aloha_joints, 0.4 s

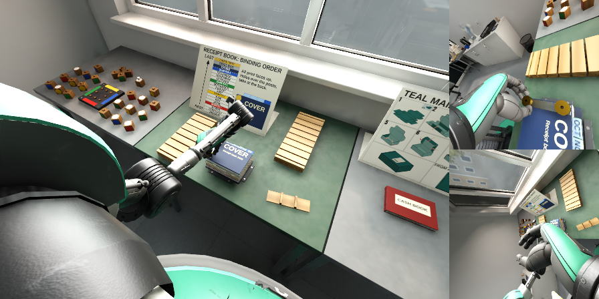R joints 59 74 -50 111 -27 49 -117, 423 -123 1338, -29 92 26, 70 38 -60, 19, tips 15 30 124, 24 64 125, 6 64 125, -10 40 66, -22 39 59. L joints 26 13 -13 66 -12 -114 128, 440 344 840, 0 1 -100, 60 -80 0, 19, tips 15 -29 124, 24 -63 125, 6 -63 125, -10 -40 65, -21 -39 59. Torso joints 389. Base. Head 32 50. Camera 71 41 1442, 53 34 -78, 53 -85 -1
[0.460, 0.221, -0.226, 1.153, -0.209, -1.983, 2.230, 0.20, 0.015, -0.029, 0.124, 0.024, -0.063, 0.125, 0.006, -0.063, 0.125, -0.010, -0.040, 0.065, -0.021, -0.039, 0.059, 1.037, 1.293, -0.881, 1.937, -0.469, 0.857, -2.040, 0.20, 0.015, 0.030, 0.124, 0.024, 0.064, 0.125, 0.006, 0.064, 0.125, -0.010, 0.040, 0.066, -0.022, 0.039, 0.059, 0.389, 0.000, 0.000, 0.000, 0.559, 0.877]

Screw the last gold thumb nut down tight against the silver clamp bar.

[0.386, 0.282, -0.292, 1.285, -0.199, -1.927, 2.065, 0.02, 0.017, -0.052, 0.116, 0.023, -0.054, 0.122, 0.006, -0.055, 0.121, -0.010, -0.040, 0.061, -0.020, -0.040, 0.055, 1.037, 1.295, -0.881, 1.942, -0.470, 0.854, -2.038, 0.20, 0.015, 0.030, 0.124, 0.024, 0.064, 0.125, 0.006, 0.064, 0.125, -0.010, 0.040, 0.066, -0.021, 0.039, 0.059, 0.389, 0.000, 0.000, 0.001, 0.559, 0.877]
